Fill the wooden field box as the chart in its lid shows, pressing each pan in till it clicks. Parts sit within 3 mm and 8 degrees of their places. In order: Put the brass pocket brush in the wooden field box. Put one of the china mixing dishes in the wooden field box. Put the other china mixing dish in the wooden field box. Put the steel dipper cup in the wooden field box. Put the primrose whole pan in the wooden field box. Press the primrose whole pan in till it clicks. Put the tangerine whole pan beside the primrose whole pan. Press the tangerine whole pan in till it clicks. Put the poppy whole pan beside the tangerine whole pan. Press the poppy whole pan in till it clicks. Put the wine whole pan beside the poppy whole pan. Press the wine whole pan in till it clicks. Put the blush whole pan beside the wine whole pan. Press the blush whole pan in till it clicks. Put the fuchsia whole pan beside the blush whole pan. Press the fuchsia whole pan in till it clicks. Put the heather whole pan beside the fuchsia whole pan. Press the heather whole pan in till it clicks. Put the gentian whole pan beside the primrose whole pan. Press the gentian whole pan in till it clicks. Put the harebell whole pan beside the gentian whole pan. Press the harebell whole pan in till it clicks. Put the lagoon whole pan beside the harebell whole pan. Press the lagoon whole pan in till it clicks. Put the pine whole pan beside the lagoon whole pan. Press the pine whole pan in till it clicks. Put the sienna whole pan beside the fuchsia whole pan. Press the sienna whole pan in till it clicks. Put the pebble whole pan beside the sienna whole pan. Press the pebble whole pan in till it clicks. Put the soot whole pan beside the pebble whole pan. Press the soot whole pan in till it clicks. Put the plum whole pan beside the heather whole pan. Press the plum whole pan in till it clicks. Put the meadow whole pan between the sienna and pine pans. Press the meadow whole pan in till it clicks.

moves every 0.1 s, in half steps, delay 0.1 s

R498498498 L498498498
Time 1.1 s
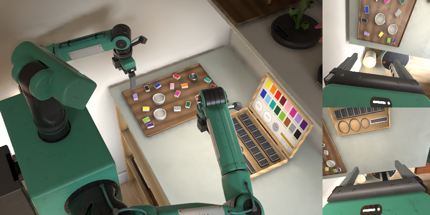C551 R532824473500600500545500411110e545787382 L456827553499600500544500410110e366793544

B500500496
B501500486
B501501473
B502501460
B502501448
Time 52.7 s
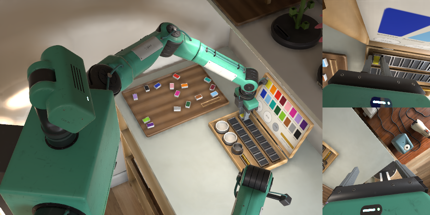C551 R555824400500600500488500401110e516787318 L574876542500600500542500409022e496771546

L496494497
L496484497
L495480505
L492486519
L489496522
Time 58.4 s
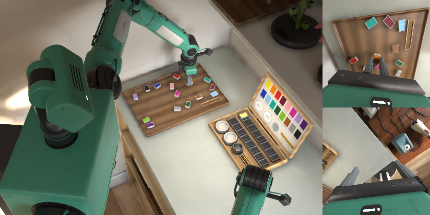C551 R555824400500600500488500401110e516787317 L522868582500600500518500402018e462746563

L588498422500488500500
L591496419500488498500
L589496418500488498500
L589496418500488500500
L588496420500488500500
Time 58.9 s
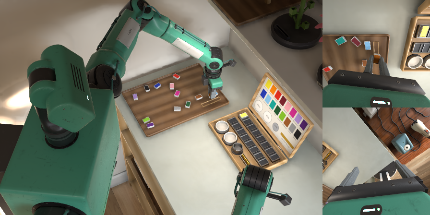C551 R555824400500600500488500401110e516787317 L547869561500600500529500404018e474759559

L591496419500488498500e571546466
L588496420500488498500e576540461
L581496427500488500500
L571498435500490500500
L553504450500492498500
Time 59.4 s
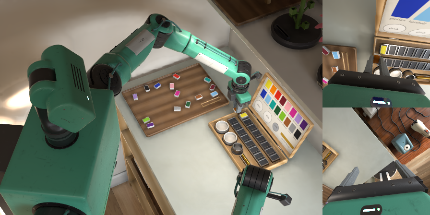C551 R555824400500600500488500401110e516787317 L571869540499600500539500408018e492769549

L534510466
L516512483
L503510495
L496504497500500500500
hold
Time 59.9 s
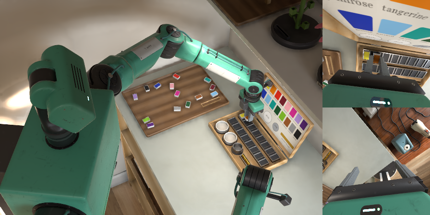C551 R555824400500600500488500401110e516787318 L578872534500600500542500409018e496773545

L498498500
L498498500
hold
L495500497
L493504496500498500500
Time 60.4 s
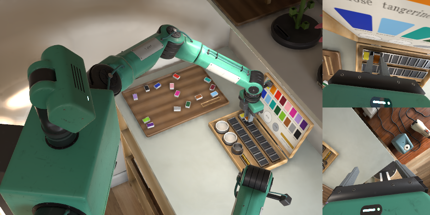C551 R555824400500600500488500401110e516787318 L578872534500600500542500409018e496773545

L493506496
L496508497
L498508498
L498508498
L496508497
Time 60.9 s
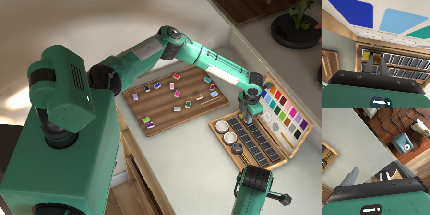C551 R555824400500600500488500401110e516787318 L577875534500600500543500410018e497774545

L496506497
hold
hold
hold
L498498500500500500510
L498498500500500500504
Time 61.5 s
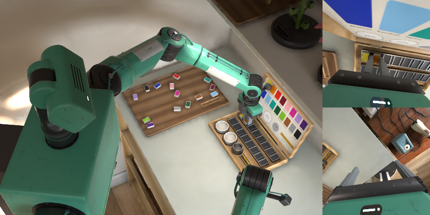C551 R555824400500600500488500401110e516787318 L577876534500600500543500410018e497775544

hold
L496498499
L496496497
L498486498
L501478496
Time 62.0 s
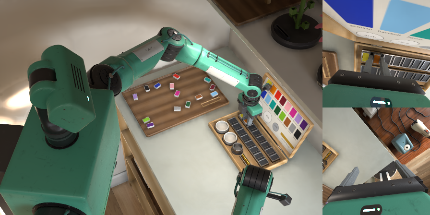C551 R555824400500600500488500401110e516787318 L577876534500600500543500410022e497775544

L507482487
L513492478
L510502482
L504510491
L498530498
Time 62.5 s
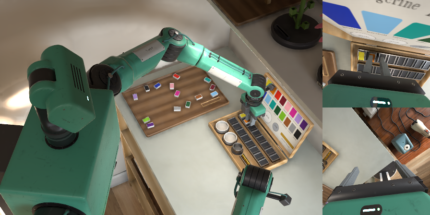C551 R555824400500600500488500401110e516787318 L580874530500600500543500410022e499775543

L496548497
L496552497
L496552499
hold
hold
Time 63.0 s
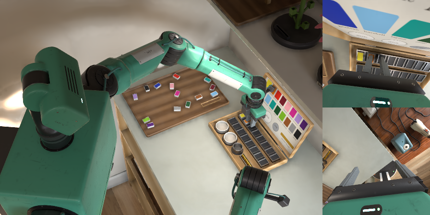C551 R554824399500600501488501401110e516787318 L580875530500600502543502410023e500777541

L496514499
L494480501e488480518
L489464506495496497500
L479460512496488497500
L465474519498480498500
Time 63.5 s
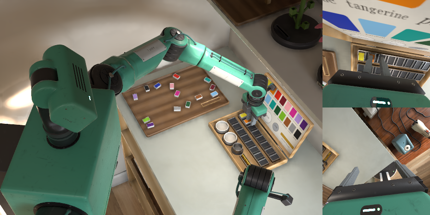C551 R556825401499600500488500401110e516787318 L580871532499600501545501411022e497772546

L457488532500472498500
L449498547500462500500
L441500559498454502500
L428500571498444500500
L416498580500436500500
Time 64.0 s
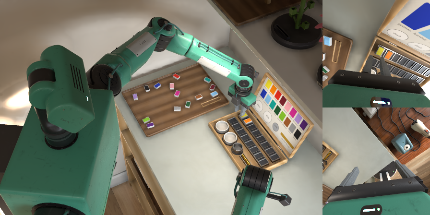C551 R555824400500600500488500401110e516787318 L566869544500600500572500431022e484766554

L409496585500432500500
L406498587500430500500
L406500589500430502500
L408500589500430502500
L408498589500430500500
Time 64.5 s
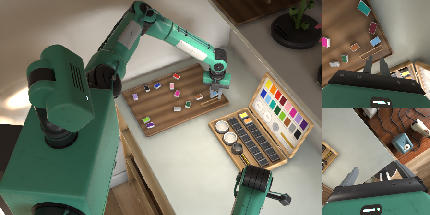C551 R555824400500600500488500401110e515787317 L541869568500600500599500489022e468754561

L408498587500430500500
L406498587500430500500
L406500587500432502500
L414500580500438502500
L426500570500444500500
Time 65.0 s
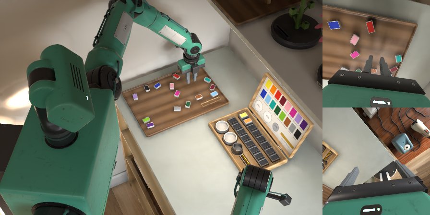C551 R555824400500600500488500401110e515787317 L516869593499600500585501553022e460745564

L444506554500458500500
L462512535500472500500
L478516516500486500500
L491512504
hold
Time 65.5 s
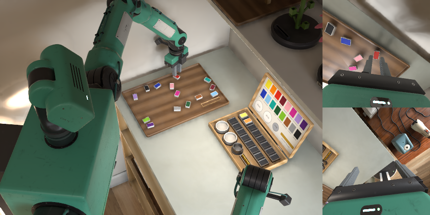C551 R555824400500600500488500401110e515787317 L505872604500600500566500575022e460746564

hold
hold
L496510497500498500507
L496520497500496500500
L497524495
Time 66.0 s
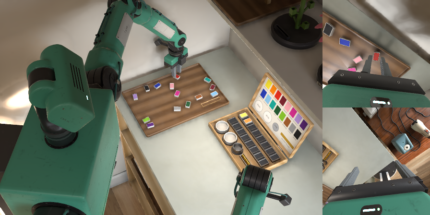C551 R555824400500600500488500401110e515787317 L505874603500600500565500576029e461748563

L498518498
L498510498
hold
hold
hold
L498496498500500500471
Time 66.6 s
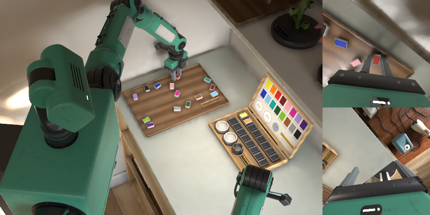C551 R555824400500600500488500401110e515787317 L505878603500600500565500576029e462751563

hold
hold
hold
L496490499
L496476499
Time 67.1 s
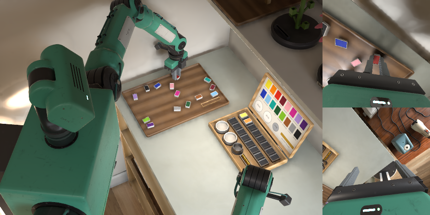C551 R555824400500600500488500401110e515787317 L505878603500600500565501576018e462750563

L506462489500506500500
L522452472500518500500
L542460454500534500500
L563478433500548498500
L579492416500560498500
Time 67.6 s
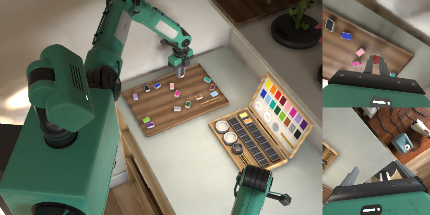C551 R555824400500600500488500401110e515787317 L514869594500600500581500559018e460744564

L587498408500568500500
L591498405500570500500
L592496403500572498500
L590496402500570498500e548544486
L590496402500570498500
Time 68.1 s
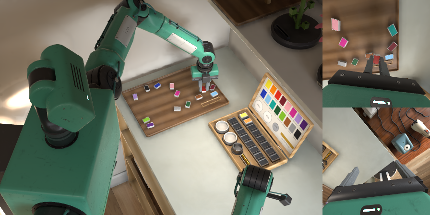C551 R555824400500600500488500401110e516787317 L539869569499600500600501497018e468754561

L594494401500572498500
L588496404500570500500
L592496403500570498500
L592496403502570498500
L585498407502568498500
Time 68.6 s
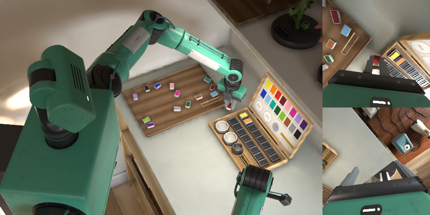C551 R555824400500600500488500401110e516787317 L565869543500600500576500435018e485767553

L577496414500562498500
L564500430500550498500e567528453
L545508450500536500500
L525512470500522500500
L507512487
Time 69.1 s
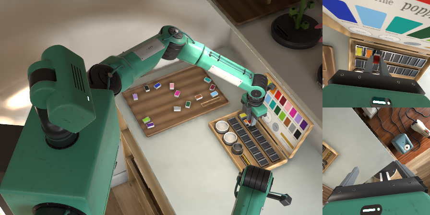C551 R555824400500600500488500401110e516787318 L581871526499600500543500410018e499774543

L498508498
hold
hold
hold
L498506498
L496514497
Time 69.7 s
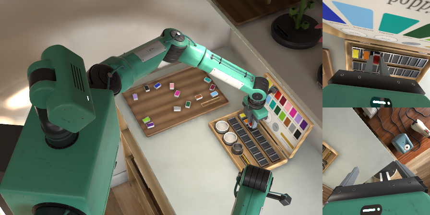C551 R555824400500600500488500401110e516787317 L581873526500600500543500410018e500775542

L496514497
L496510499
L498506500
L496504499
hold
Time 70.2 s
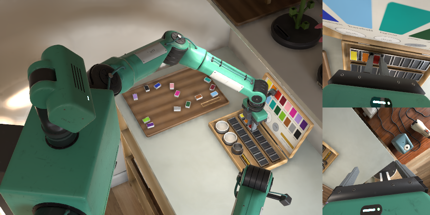C551 R555824400500600500488500401110e516787318 L581876526500600500543500410018e500777541

L496502499
hold
hold
L496502499500500500510
L496502499500500500504
hold
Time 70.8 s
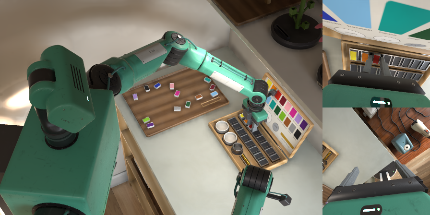C551 R555824400500600500488500401110e516787318 L581876526500600500543500410023e500777541

hold
L498496498
L498484498
L502478490
L510484482
L511496478
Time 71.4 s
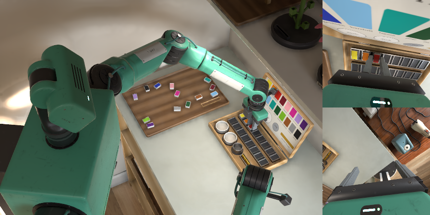C551 R555824400500600500488500401110e516787318 L582874525500600500543500410022e501776541

L505504487
L499520494
L498542498
L496554497
hold
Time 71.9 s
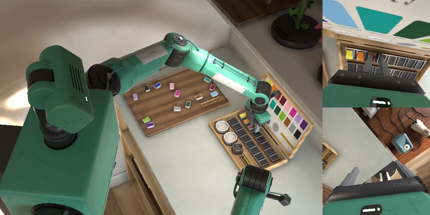C551 R554823400500600500488500401110e516787318 L583875523500600501543501410023e503778538

L496554497
hold
hold
L496514497
L496480499
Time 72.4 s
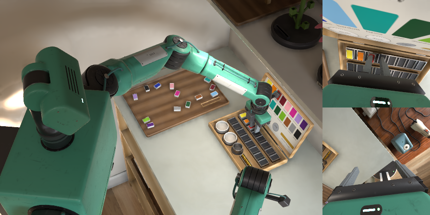C551 R554824400500600501488501401110e516787318 L583875523499600503543503410023e503778538

L493464505495498497500e483474525
L483460515497494493500
L470472524501490494500
L468486536501486494500
L463498551504480493500
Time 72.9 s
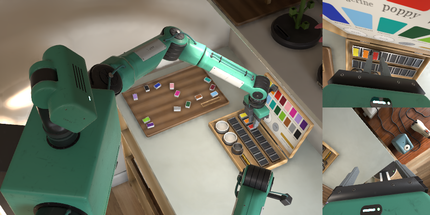C551 R555824400500600500488500401110e516787317 L580869528502600502547501412022e496772546

L455502568506476491500
L446500581506474489500
L438498589508470489500
L431496594508466489500
L430498598510466490500
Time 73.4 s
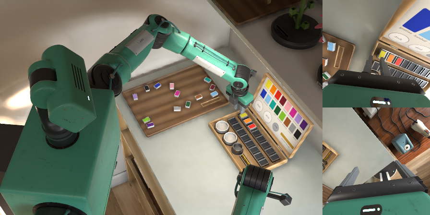C551 R555824401500600500488500401110e516787317 L566869549510599509568500427022e481764556

L432500600512466490500
L432500598512466490500
L436498593512468492500
L444498580509472494500
L459502561509478496500
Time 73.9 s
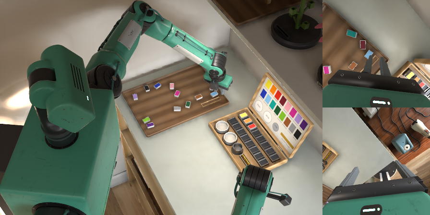C551 R555824400500600500488500401110e516787317 L548869575513596523587500451022e469755561

L471508541507486497500
L487510522504492499500
L496510509
L498506502500500500500
hold
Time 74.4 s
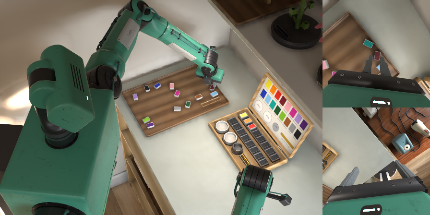C551 R555824400500600500488500401110e516787317 L544872584512595529592501460022e469756561

hold
hold
L504508501500498500507
L507520504500494500500
L505526503
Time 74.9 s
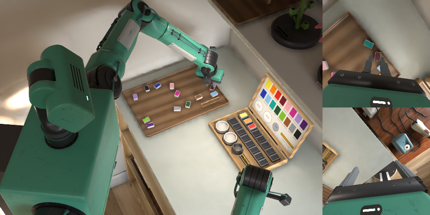C551 R555824400500600500488500401110e516787317 L544874584512595528592500461029e470758560

L503522505e522518490
L500512502e518510493
Le505506497
hold
hold
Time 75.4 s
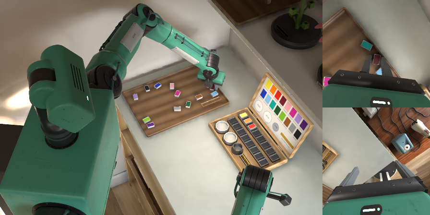C551 R555824400500600500488500401110e516787317 L545878585511595529592500462029e472760559

L496498499500500500471
hold
hold
hold
L498494498
L497482493
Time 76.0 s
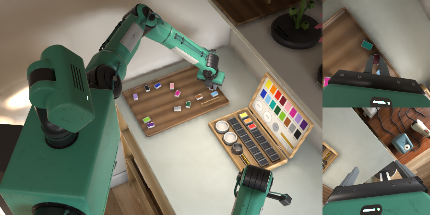C551 R555824400500600500488500401110e516787317 L545878585511595528592500462018e472760559

L497466485
L505454468500506500500
L515454448500514500500
L533470429500522500500
L551488413500528500500
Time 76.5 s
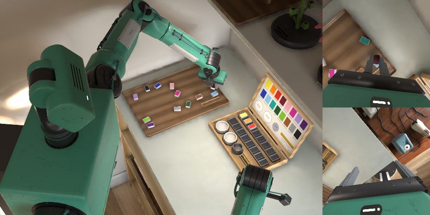C551 R555824400500600500488500401110e516787317 L547869577513595528590500455018e470756561

L562498397500532500500
L563498393500534498500
L564496389500536498500
L564494391500536498500e552532474
L564496391500536500500
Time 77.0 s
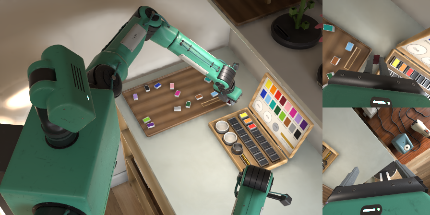C551 R555824400500600500488500401110e516787317 L565869549521595522571500430018e480764556

L565496393500534500500
L560498398500532498500
L553498411500530498500
L540504435500522500500
L528510455500514500500
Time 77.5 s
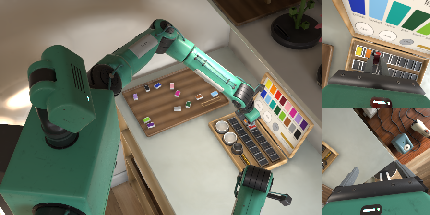C551 R555824400500600500488500401110e516787318 L582869523527595515547500412018e493772547

L517512479500508498500
L505510495
hold
hold
L498498498
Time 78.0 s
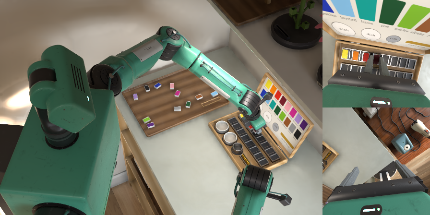C551 R555824400500600500488500401110e516787318 L585872519528595513542500409018e495775545

L498498498
hold
hold
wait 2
L495504497
L493510496
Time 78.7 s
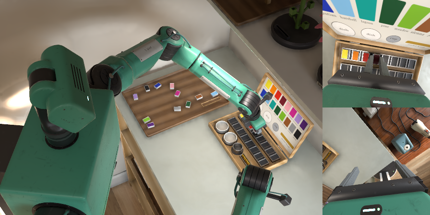C551 R555824400500600500488500401110e516787318 L585873519528595513542500409018e495775545

L495512497
L496510499
L496508499
L498506500
hold
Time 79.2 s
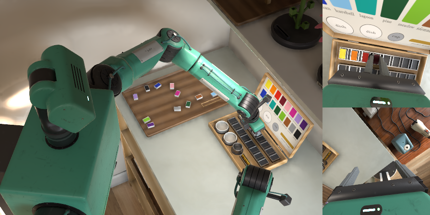C551 R555824400500600500488500401110e516787318 L585876519528595513542500409018e496776544

L496500497
hold
hold
L496500499500500502510
L496500499500500502504
hold
